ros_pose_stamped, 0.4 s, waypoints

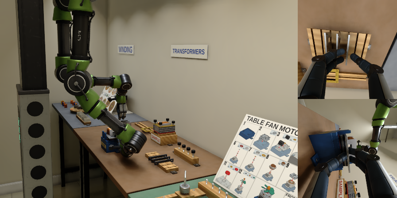R 263 -63 898, 2 100 10, 0 -10 100, 0, tips 0 -7 144, 12 8 146, -12 8 146. L 405 280 917, 0 0 -100, 0 100 0, 13, tips 0 16 146, 12 -15 147, -12 -15 147. Base. Camera -216 -1375 1340, 44 88 -17, 90 -44 2
right_pose: {position: {x: 0.2632, y: -0.0629, z: 0.8982}, orientation: {x: 0.005, y: 0.672, z: 0.741, w: 0.008}}
right_gripper: {position: 0.0000}
right_thumb: {thumb_x: 0.0000, thumb_y: -0.0072, thumb_z: 0.1443}
right_index: {index_x: 0.0115, index_y: 0.0082, index_z: 0.1458}
right_middle: {middle_x: -0.0115, middle_y: 0.0080, middle_z: 0.1463}
left_pose: {position: {x: 0.4046, y: 0.2804, z: 0.9171}, orientation: {x: 0.000, y: -1.000, z: 0.000, w: 0.002}}
left_gripper: {position: 0.0135}
left_thumb: {thumb_x: 0.0000, thumb_y: 0.0157, thumb_z: 0.1459}
left_index: {index_x: 0.0115, index_y: -0.0148, index_z: 0.1469}
left_middle: {middle_x: -0.0115, middle_y: -0.0150, middle_z: 0.1465}
base: {forward: 0.0000, left: 0.0000, turn_left: 0.000}

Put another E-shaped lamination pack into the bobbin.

right_pose: {position: {x: 0.2631, y: -0.0701, z: 0.8984}, orientation: {x: 0.004, y: 0.690, z: 0.724, w: 0.006}}
right_gripper: {position: 0.0066}
right_thumb: {thumb_x: 0.0000, thumb_y: -0.0118, thumb_z: 0.1441}
right_index: {index_x: 0.0115, index_y: 0.0128, index_z: 0.1458}
right_middle: {middle_x: -0.0115, middle_y: 0.0126, middle_z: 0.1463}
left_pose: {position: {x: 0.4031, y: 0.2821, z: 0.8987}, orientation: {x: 0.001, y: -1.000, z: 0.000, w: -0.001}}
left_gripper: {position: 0.0133}
left_thumb: {thumb_x: 0.0000, thumb_y: 0.0157, thumb_z: 0.1460}
left_index: {index_x: 0.0115, index_y: -0.0149, index_z: 0.1468}
left_middle: {middle_x: -0.0115, middle_y: -0.0151, middle_z: 0.1465}
